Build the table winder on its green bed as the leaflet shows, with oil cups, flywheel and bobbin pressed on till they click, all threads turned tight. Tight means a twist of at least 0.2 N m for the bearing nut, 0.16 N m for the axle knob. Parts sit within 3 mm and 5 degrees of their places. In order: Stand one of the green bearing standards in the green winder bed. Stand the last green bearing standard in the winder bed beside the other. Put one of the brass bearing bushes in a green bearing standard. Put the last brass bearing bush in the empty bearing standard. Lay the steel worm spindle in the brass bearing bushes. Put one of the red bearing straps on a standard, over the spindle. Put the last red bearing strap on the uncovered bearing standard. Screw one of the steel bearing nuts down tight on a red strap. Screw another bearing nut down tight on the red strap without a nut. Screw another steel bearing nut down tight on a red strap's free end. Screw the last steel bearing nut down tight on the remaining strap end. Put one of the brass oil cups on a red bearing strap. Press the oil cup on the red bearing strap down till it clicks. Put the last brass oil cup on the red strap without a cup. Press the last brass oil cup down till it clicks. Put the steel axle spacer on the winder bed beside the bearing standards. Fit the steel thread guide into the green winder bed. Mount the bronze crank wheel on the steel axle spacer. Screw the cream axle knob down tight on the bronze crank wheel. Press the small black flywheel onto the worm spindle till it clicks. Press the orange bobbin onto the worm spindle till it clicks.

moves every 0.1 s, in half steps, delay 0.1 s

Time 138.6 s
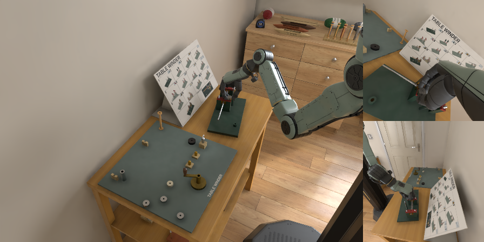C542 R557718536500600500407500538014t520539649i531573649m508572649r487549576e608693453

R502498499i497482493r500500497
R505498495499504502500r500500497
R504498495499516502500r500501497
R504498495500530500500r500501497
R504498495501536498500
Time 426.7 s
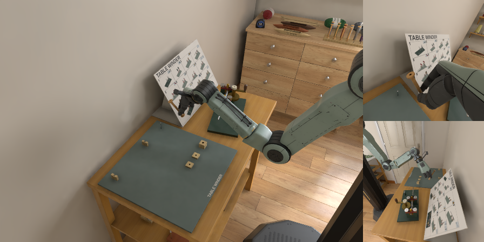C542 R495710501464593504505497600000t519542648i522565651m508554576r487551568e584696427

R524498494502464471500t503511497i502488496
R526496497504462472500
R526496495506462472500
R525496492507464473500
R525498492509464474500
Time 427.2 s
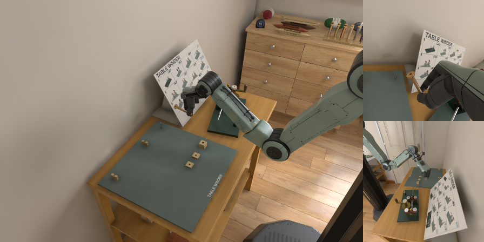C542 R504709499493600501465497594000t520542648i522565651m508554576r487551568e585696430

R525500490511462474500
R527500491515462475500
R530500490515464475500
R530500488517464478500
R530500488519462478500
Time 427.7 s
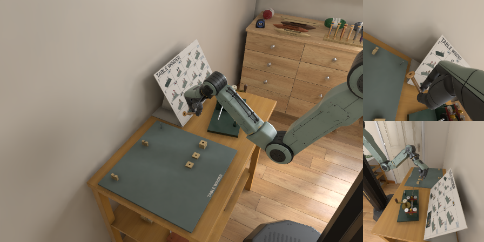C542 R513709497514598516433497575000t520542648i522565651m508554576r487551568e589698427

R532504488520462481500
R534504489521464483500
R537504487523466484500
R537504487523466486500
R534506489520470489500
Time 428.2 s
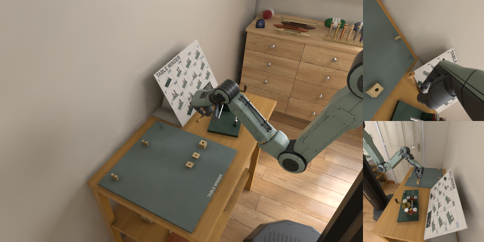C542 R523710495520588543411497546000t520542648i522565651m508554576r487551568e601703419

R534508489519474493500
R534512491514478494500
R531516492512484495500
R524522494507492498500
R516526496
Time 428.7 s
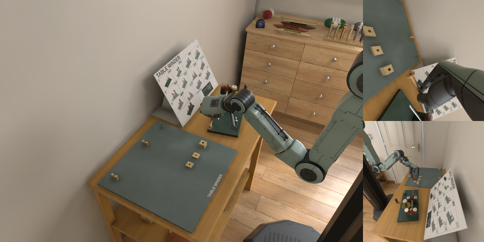C542 R532713493515581557404498529000t520542648i522565651m508554576r487551568e614705410

R506518500
R500506500500500500500
R500500500
hold
R500500500
R502512501
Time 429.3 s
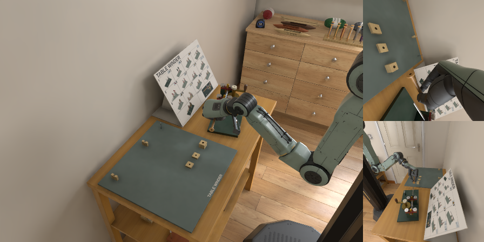C542 R532716493515581557404497529000t520542648i522565651m508554576r487551568e616705409

R506528500
R510536501498502499500
R510536501
R508528500500502500500
R506522500
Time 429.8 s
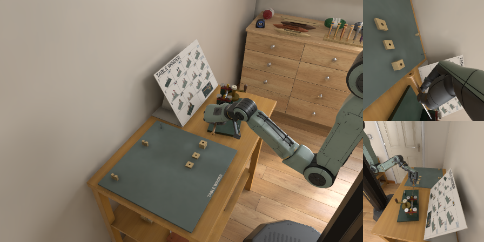C542 R535724493516581556405498530000t520542648i522565651m508554576r487551568e619706406

R502512501
hold
R500500500
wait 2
R501500502499502502500
R504500509
R503500511498500499500
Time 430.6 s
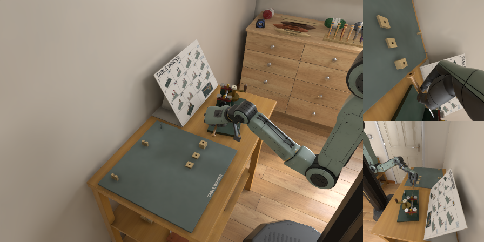C542 R535726494516581556405497531000t520542648i522565651m508554576r487551568e620706406

R502500509
R503500505500500500500
R503500503
R501500504
R501500504
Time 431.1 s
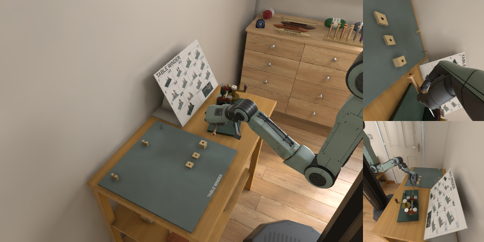C542 R536726496516582555405498531000t520542648i522565651m508554576r487551568e619706406

R501500504
R503500505
R502500507
R502498509
R502498507
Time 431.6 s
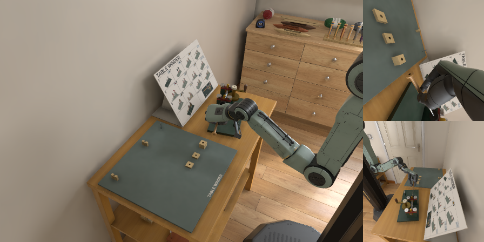C542 R536726497516582555405498531000t520542648i522565651m508554576r487551568e618706407

hold
hold
R500500500
R499500502
R502500509
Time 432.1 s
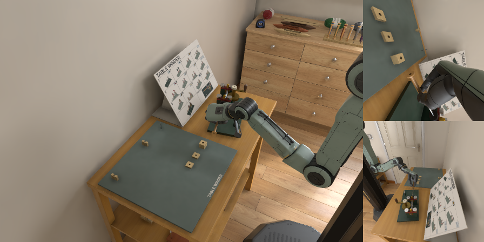C542 R537726498516582555405498531000t520542648i522565651m508554576r487551568e618706407

R505500518
R509500527
R510500532
R512500539
R513500543
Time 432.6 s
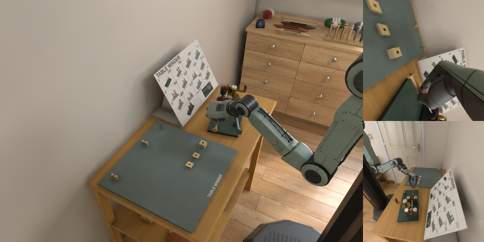C542 R539726505516582555405498531000t520542648i522565651m508554576r487551568e616705410

R513498543
R514500541
R512500539
R511500534
R510500530
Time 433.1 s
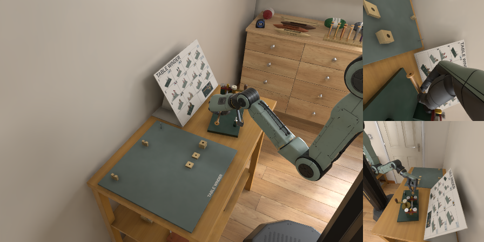C542 R542726516516582555405498531000t520542648i522565651m508554576r487551568e613705415

R508498525
R505498520
R506500516
R505500512
R502500509
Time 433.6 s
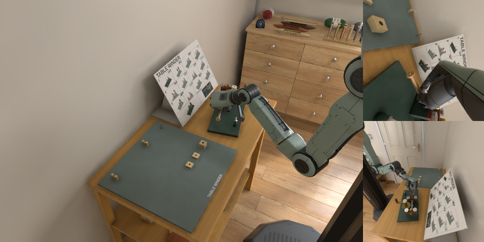C542 R544726522516582555405498531000t520542648i522565651m508554576r487551568e612704418

R502500509
R502500509
R502500507
R504500507
R502500507
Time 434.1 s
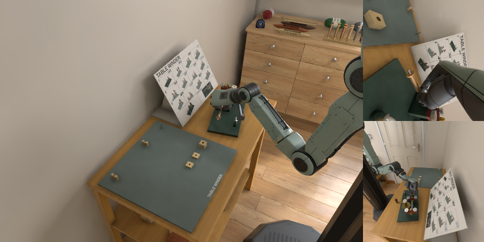C542 R545726524516582555405498531000t520542648i522565651m508554576r487551568e611704419

hold
hold
Rt500509498i501492497
R503498505t500503499i500497499
Rt500500499i500501500
Rt500499500
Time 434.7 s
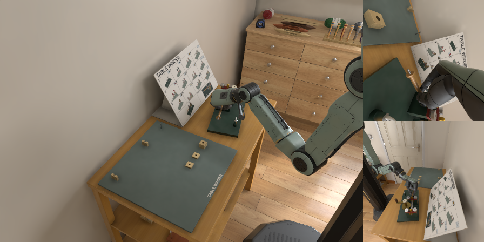C542 R545725524516582555405498531000t521541648i522565651m508554576r487551568e611704420

Ri500501500
R500496500t500499500
R500488500t500497500i500503500
R500478500t500494500i499509499m500499503r500499503
R501464498t499491500i498512499m500500505r500498507
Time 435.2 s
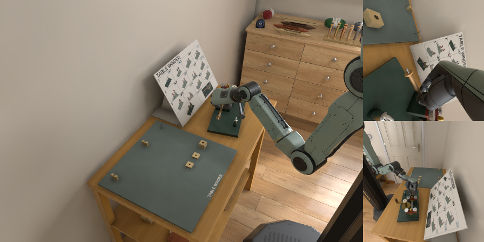C542 R545724525516582556405497531003t521539648i522567651m508554576r487551568e611704420

R501448498t499489500i498513499m500499509r500497508
R506436493t499489500i498511500m500500506r500499507
R511430484t499489500i499511500m499501504r500499505
R517432476501500498500t500489500i500510500m499500503r500500503
R523438471t500489500i500511500m500500503
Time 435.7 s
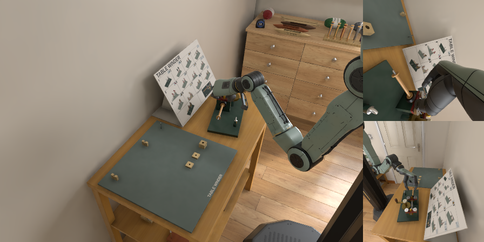C542 R547707522516581556405497531030t519522648i520588650m508554585r487548579e609703424

R522446473t500489500i500510500
R519456476t500492500i500508500m500499503
R516464480t500496500
R511472484t501500500
R507484491t500502500
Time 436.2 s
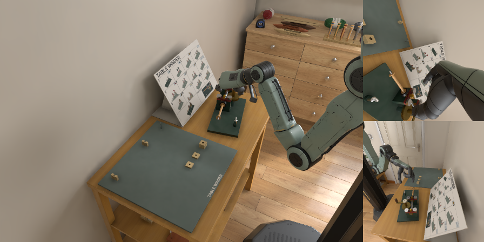C542 R552695516516581556405498531048t519509649i520600650m508552589r487548579e608703424

hold
hold
Rt500501500
hold
hold
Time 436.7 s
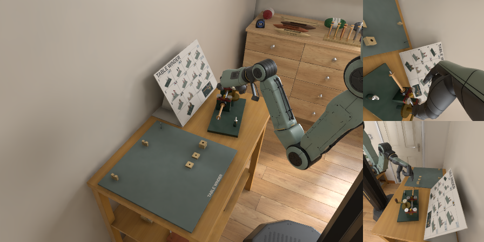C542 R553693515517581556405498531046t520511649i520601650m508552590r487548579e608703425

hold
hold
hold
hold
hold
